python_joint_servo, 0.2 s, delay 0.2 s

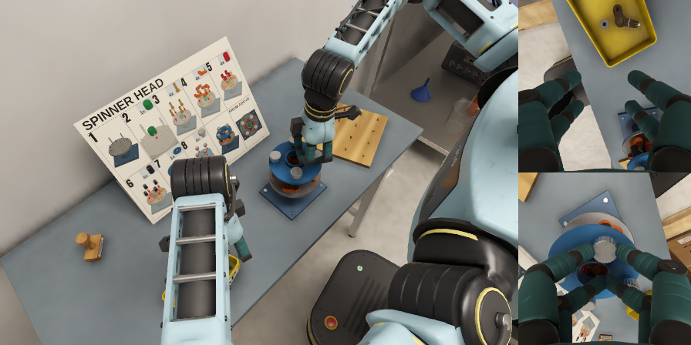R joints 111 22 -103 115 103 -74 -52, 367 -1 160, 5 6 -100, -78 63 0, 17, tips 19 -16 129, 19 17 130, -19 5 126, -19 -3 126. L joints 128 72 -122 125 -79 87 25, 386 275 174, 0 0 -100, 91 -42 0, 46, tips 19 31 131, 19 -31 131, -19 -32 131, -19 31 131. Torso joints 663. Base. Camera 184 406 739, 36 -44 -82, -82 -57 -5
right.servo_j([1.934, 0.385, -1.805, 2.003, 1.791, -1.291, -0.904])
right.gripper.move(0.017)
right.move_thumb(0.019, -0.016, 0.129)
right.move_index(0.019, 0.017, 0.130)
right.move_middle(-0.019, 0.005, 0.126)
right.move_ring(-0.019, -0.003, 0.126)
left.servo_j([2.235, 1.252, -2.137, 2.184, -1.372, 1.514, 0.438])
left.gripper.move(0.046)
left.move_thumb(0.019, 0.031, 0.131)
left.move_index(0.019, -0.031, 0.131)
left.move_middle(-0.019, -0.032, 0.131)
left.move_ring(-0.019, 0.031, 0.131)
torso.move(0.663)
base.move(0.000, 0.000, 0.000)

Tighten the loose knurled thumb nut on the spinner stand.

right.servo_j([2.041, 0.359, -1.901, 2.005, 1.834, -1.278, 0.209])
right.gripper.move(0.002)
right.move_thumb(0.019, 0.021, 0.105)
right.move_index(0.019, -0.033, 0.085)
right.move_middle(-0.019, -0.033, 0.090)
right.move_ring(-0.019, 0.033, 0.091)
left.servo_j([2.233, 1.251, -2.138, 2.183, -1.374, 1.512, 0.437])
left.move_thumb(0.019, 0.031, 0.130)
left.move_index(0.019, -0.032, 0.131)
left.move_ring(-0.019, 0.032, 0.131)
